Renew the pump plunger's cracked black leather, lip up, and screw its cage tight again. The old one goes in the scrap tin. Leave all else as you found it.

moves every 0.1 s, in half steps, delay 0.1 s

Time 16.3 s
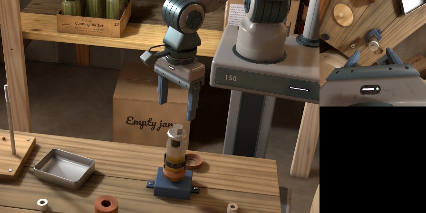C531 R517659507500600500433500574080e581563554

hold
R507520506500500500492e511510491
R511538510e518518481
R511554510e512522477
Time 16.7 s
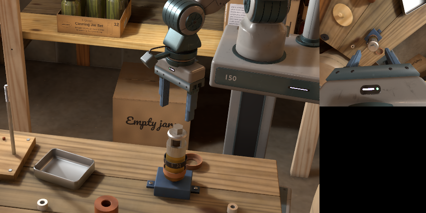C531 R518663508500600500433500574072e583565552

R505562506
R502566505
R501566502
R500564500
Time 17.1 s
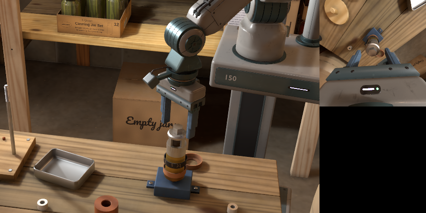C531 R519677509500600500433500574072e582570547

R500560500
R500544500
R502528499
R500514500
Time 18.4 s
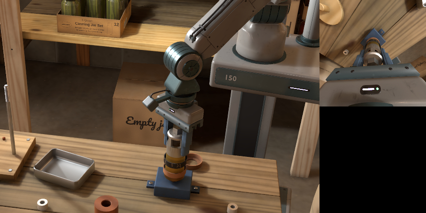C531 R519688509500600500432500573046e580575544

R500498500500402500500
R500498500500392500500
R500498500500392500500
R500498500498392501500
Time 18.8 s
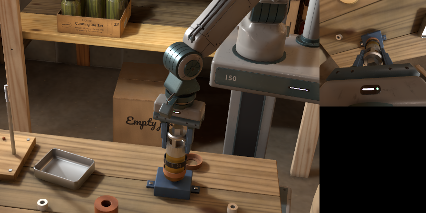C531 R519688509500600501401500512046e573571548

R500498500498390501500
R498498501498390501500
R498498501499392503500
R498498501499392503500
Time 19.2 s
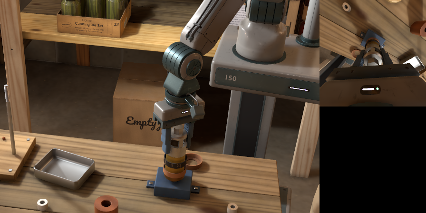C531 R519688509500600500423501436046e566568552

R498498501499392503500
R500498500498392501500
R500498500498392501500
R500496500498392501500
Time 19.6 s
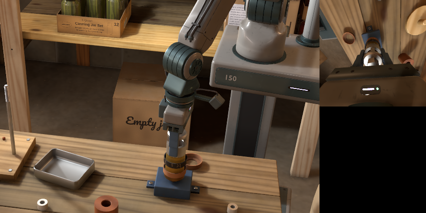C531 R519688509500600501492501400046e559566556

R500496500498392501500
R498496501498392501500
R499496503498392501500
R499496503498392501500
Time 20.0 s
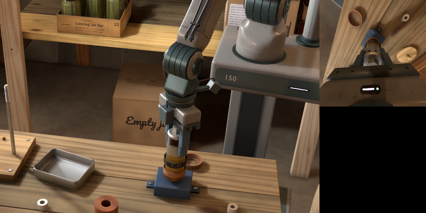C531 R519688509500600501566501425046e552565561

R499496503500392500500
R499496503500392500500
R499496503500392500500
R499496503500392500500
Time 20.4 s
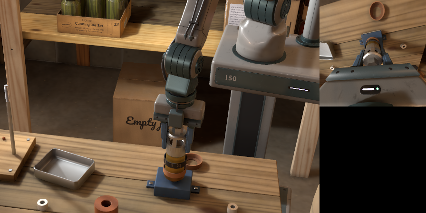C531 R519688509500600500600500495046e545566565

R499496503500392500500e459506525
R497496503500392500500
R497496503500392500500
R497496503500392500500
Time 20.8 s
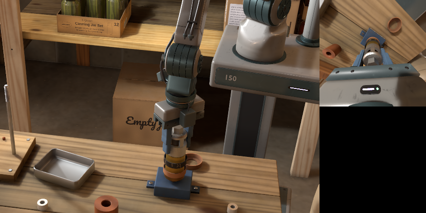C531 R519688509500600500573500569046e537567570

R497496503498392501500
R497496503498392501500
R497496503498392501500
R497496503498392501500
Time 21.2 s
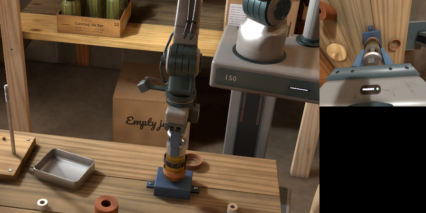C531 R519687509500600501501499600046e530570574

R497496503498392501500
R497496503500392500500
R497496503500416500500
R497496503500458500500
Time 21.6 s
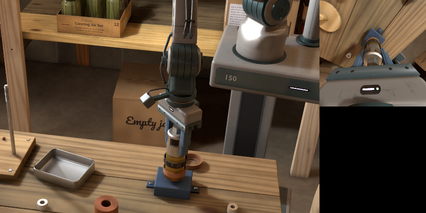C531 R519687509500600500430499572046e524574578

hold
hold
R497496503499502498511
hold
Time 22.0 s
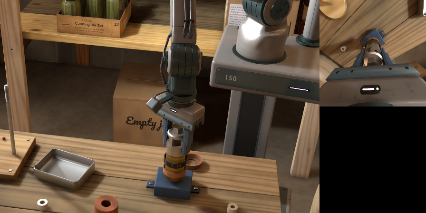C531 R519687509500600500423499563046e523574578

hold
R501502502500500500500
R502502499500508500500
R502502499500544500500
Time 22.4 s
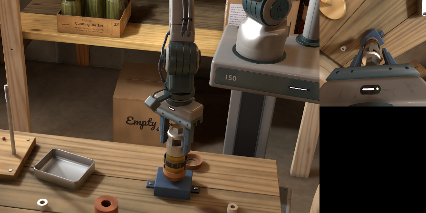C531 R519687509500600500423500564057e523574578

R502500499500584500500
R504500498501604497500
R502500499499608498500
R498498501500610500500
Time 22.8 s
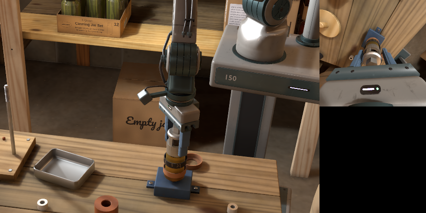C531 R519687509501600500474500597057e529570574

R500498500500610500500
R500500500500608500500
R500500500501608497500
R500498500501608497500
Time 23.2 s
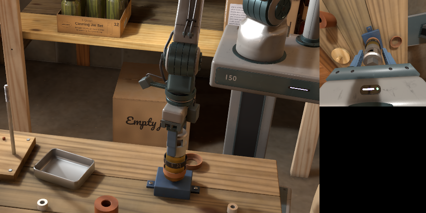C531 R519687509500600500552500586057e537567570

R500498500500608500500
R502500499500608500500
R500500500500608500500e528496483
R500500500499608498500
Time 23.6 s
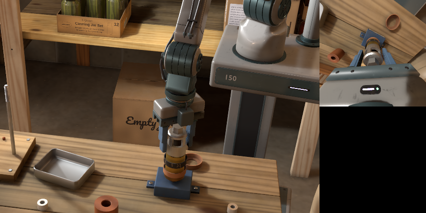C531 R519687509500600500598500522057e544565566

R500500500499608498500
R500500500500608500500
R500500500502608499500
R501500502501608497500
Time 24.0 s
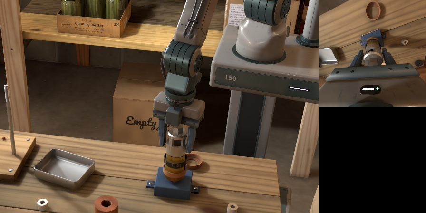C531 R519687509500600500584500445057e551565562

R500500500499608498500
R500500500500608500500
R502500499500608500500
R500500500500608500500
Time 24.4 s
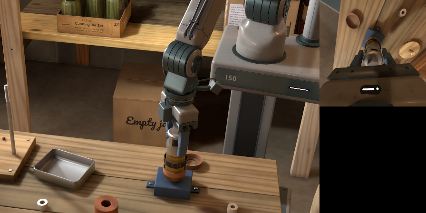C531 R519687509500600500519500402057e558565558

R500500500499608498500
R500500500499608498500
R500500500499608498500
R501500502502608499500
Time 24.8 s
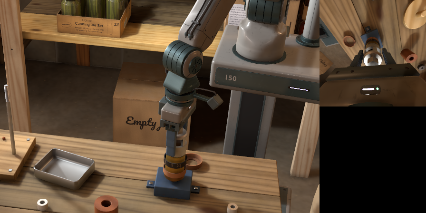C531 R519687509500600500442500418057e565567553

R501500502502608499500
R502500499500608500500
R500500500500608500500
R500500500499608498500
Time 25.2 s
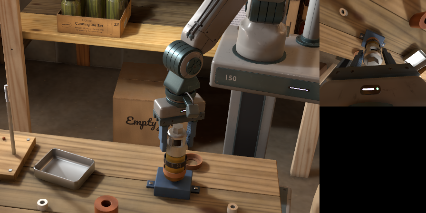C531 R519687509500600500401500485057e573570548

R500500500499608498500
R500502500500608500500
R500500500502600499500
R500500500500562500500
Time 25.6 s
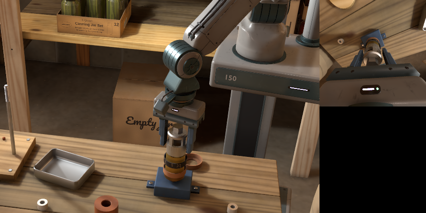C531 R519687509500600500420500560057e579574544

R500500500500524500500
hold
R500500500
R500500500500498500479
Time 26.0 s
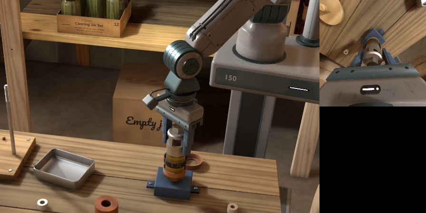C531 R519687509500600500433500574057e580575543

hold
hold
hold
R500500500500492500500
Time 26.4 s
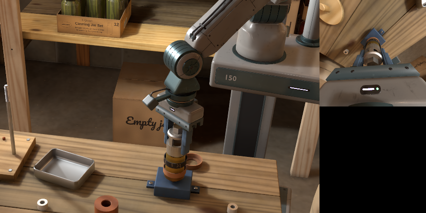C531 R519687509500600500433500574046e580575543

R500500500500456500500
R500500500500416500500
R498498501500396500500
R498498501498392501500
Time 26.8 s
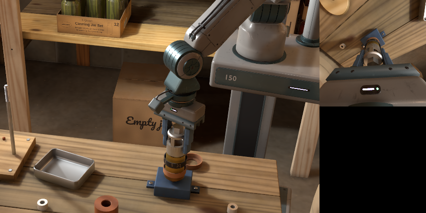C531 R519687509500600500409500541046e576572546

R500498500498390501500
R500498500498390501500
R500498500500392500500
R500498500501392502500
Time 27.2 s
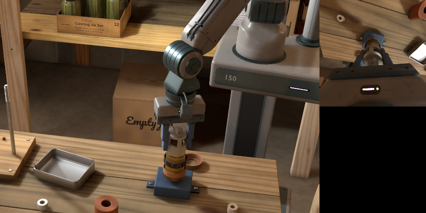C531 R519687509500600500407500462046e569568551

R500498500499392503500
R500498500498392501500
R500498500498392501500
R500498500498392501500
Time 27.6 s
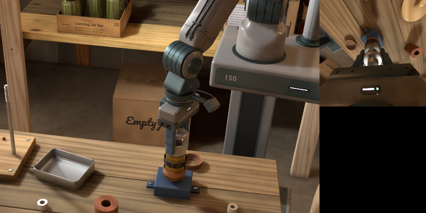C531 R519687509500600501463501407046e562566555

R500498500498392501500
R500498500498392501500
R501498502498392501500e460492527
R499498503498392501500
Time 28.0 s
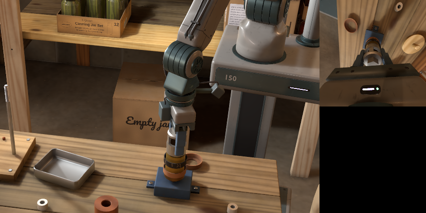C531 R519687509500600501541501409046e554565559

R499498503498392501500
R499498503498392501500
R499496503500392500500
R499496503500392500500
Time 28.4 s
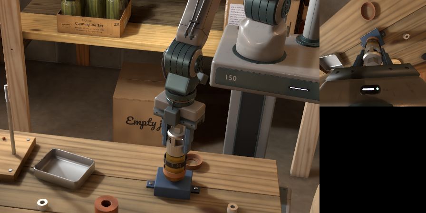C531 R519687509500600500594500466046e547565564

R499496503500392500500
R499496503500392500500
R497496503500390500500
R497496503500392500500
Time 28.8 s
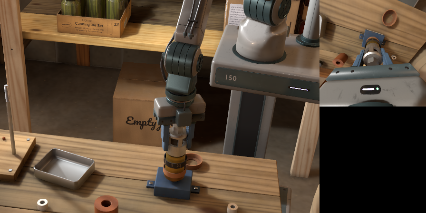C531 R519687509500600500590500544046e540566568

R497496503498392501500
R497496503498392501500
R497496503499392503500
R497496503499392503500
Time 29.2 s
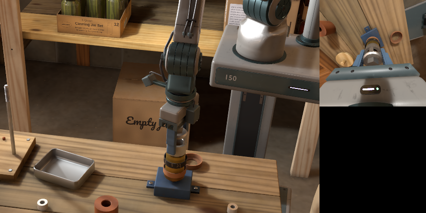C531 R519687509500600501530499595046e533568572

R497496503498392501500
R497496503498392501500
R497496503498392501500
R497496503500400500500
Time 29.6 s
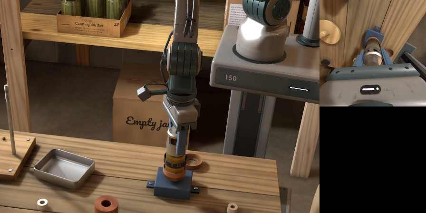C531 R519687509500600501452499588046e526572576

R497496503500436500500
hold
hold
hold
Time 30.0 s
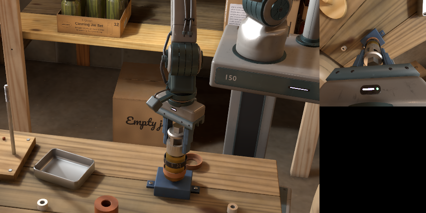C531 R519687509500600500423500563046e523573578

R497496503499502498511
hold
hold
R500502500500500500500
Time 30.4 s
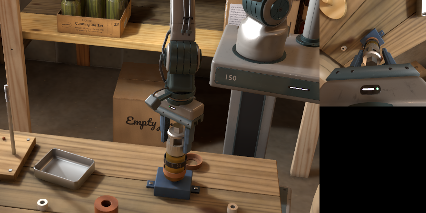C531 R519686509500600500423500564057e523573579

R502502499500524500500
R500502500500566500500
R500500500500598500500
R502500499501608497500
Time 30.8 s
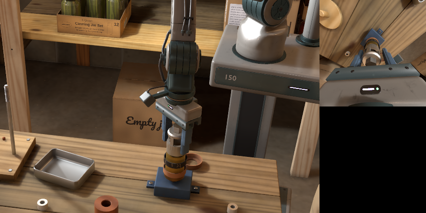C531 R519686509500600500455500589057e527571576

R502500499501608497500
R500500500500608500500e530488484
R500498500500608500500
R501498502500608500500
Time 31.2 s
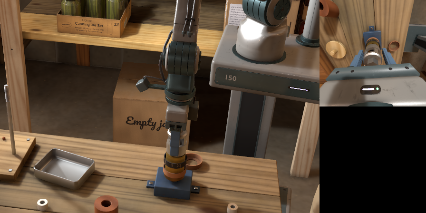C531 R519686509500600500533500594057e534568573

R500500500500608500500
R502500499499608498500
R500500500499608498500
R500500500501608497500
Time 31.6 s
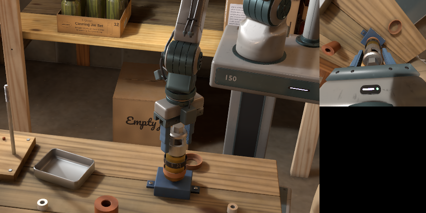C531 R519686509500600499591500542057e541566568

R500500500502608499500
R500500500500608500500
R500500500500608500500
R500500500499608498500
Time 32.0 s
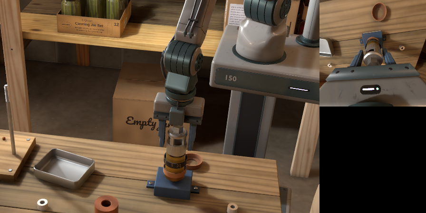C531 R519686509500600500593500463057e548565564

R502500499499608498500
R500500500500608500500
R500500500502608499500
R500500500501608497500
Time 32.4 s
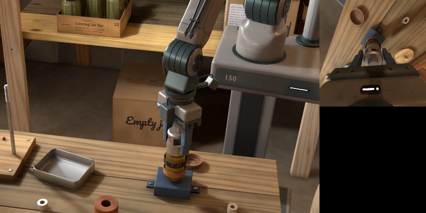C531 R519686509500600500538500408057e556565559

R500500500499608498500
R500500500500608500500
R503500501500608500500
R500500500500608500500
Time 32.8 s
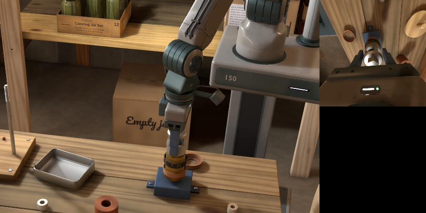C531 R519686509500600500460500408057e563566555

R500500500499608498500
R500502500499608498500
R500502500502608499500
R500500500502608499500
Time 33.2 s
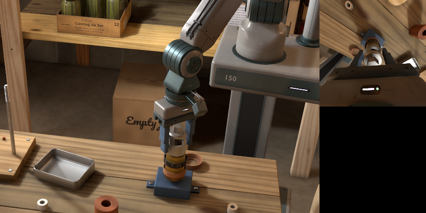C531 R519686509500600500406500465057e570569550

R500500500500608500500
R500500500500608500500
R501500502499608498500
R500500500500608500500
